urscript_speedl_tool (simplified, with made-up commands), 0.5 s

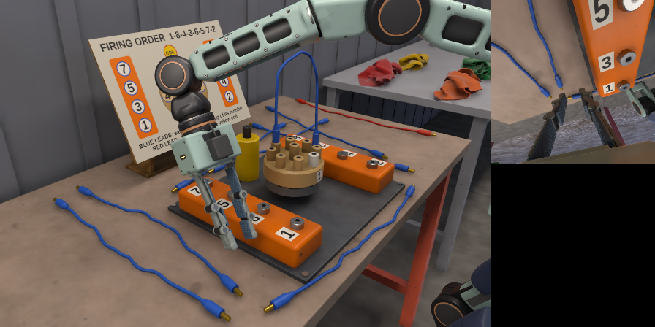R -16 419 575, 34 86 -38, 74 0 67, 32. Base. Camera 1311, 0 45 89, 100 0 0

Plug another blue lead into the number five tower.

speedl(in_tool([0.013, -0.057, 0.056, 0.04, -0.10, 0.10]), a=5)
rq_move(196)
set_base([0.000, 0.000, 0.000])
